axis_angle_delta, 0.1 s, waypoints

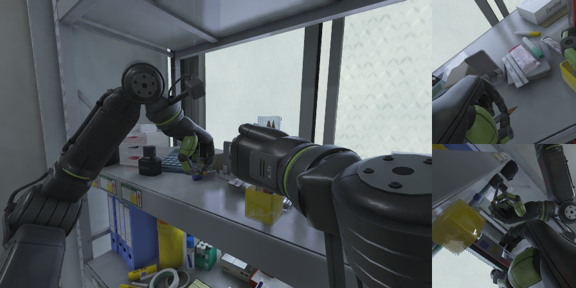R 401 188 1438, 96 26 9, -26 97 0, 32, tips 15 23 124, 24 69 125, 6 70 125, -10 43 56, -22 42 51. L 398 338 1368, 5 -9 -100, -100 -3 -4, 0, tips 18 -35 106, 19 -54 108, 7 -44 65, -10 -42 59, -22 -41 53. Camera 95 60 1495, 78 61 -14, 62 -79 0

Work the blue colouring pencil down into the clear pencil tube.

right position: 0.0 0.1 0.0; gripper: 1.8; thumb: 0.1 1.1 -0.2; index: -0.1 -0.5 -0.1; middle: 0.0 -0.5 -0.2; ring: 0.0 0.0 0.0; little: 0.0 0.0 0.0
left position: -0.2 -1.9 4.2; rotation: -0.87 -0.36 0.33 13.2; thumb: 0.1 -0.2 -0.2; index: 0.0 0.3 -0.2; middle: 0.0 0.0 0.0; ring: 0.0 0.1 0.1; little: 0.1 0.0 0.1
